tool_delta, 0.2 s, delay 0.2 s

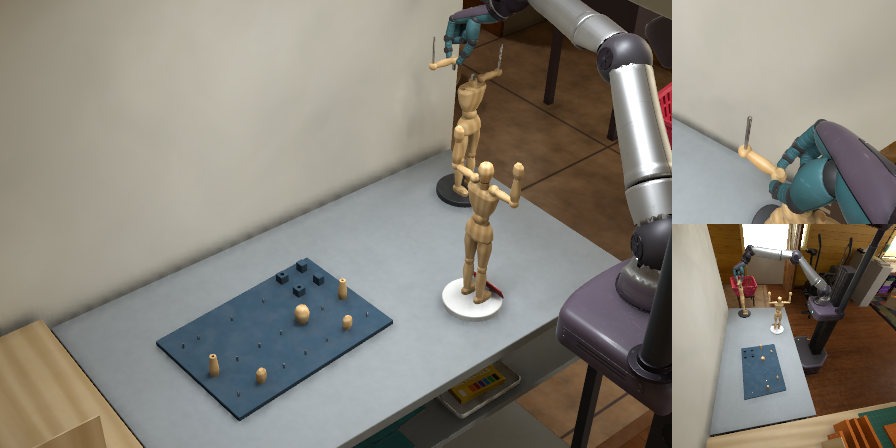R 265 1116 2056, -26 94 -23, -67 -1 74, 7, tips 15 31 125, 15 61 126, 7 45 63, -10 42 56, -22 42 51. Base. Camera 1517, 0 61 79, 100 0 0

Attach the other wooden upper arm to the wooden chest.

R435502541505502486493t501515495i502486495m500500500r500500500l501499501 B500500500
